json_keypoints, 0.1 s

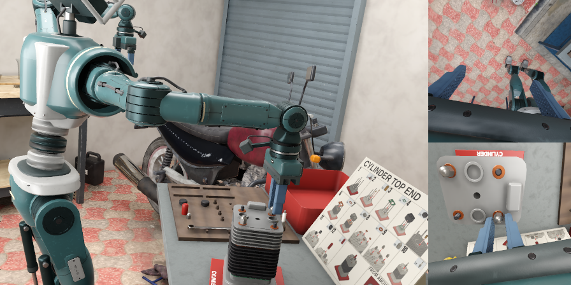R 299 -657 202, 0 0 -100, 39 92 0, 19. L 356 348 371, 0 0 -100, 0 -100 0, 110. Base. Camera -396 -1345 592, 57 78 -26, 82 -56 12
{"right": {"points": [298.2, -656.7, 322.5, 291.0, -674.7, 202.4, 306.1, -638.5, 202.5]}, "left": {"points": [356.3, 348.1, 490.6, 356.4, 283.1, 370.6, 356.2, 413.1, 370.6]}, "base": [0.0, 0.0, 0.000]}

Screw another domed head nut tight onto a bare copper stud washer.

{"right": {"points": [298.7, -656.7, 322.6, 292.0, -674.8, 202.6, 305.9, -638.1, 202.7]}, "left": {"points": [356.2, 348.2, 490.7, 356.3, 283.2, 370.7, 356.1, 413.2, 370.7]}, "base": [-0.1, -0.1, 0.000]}
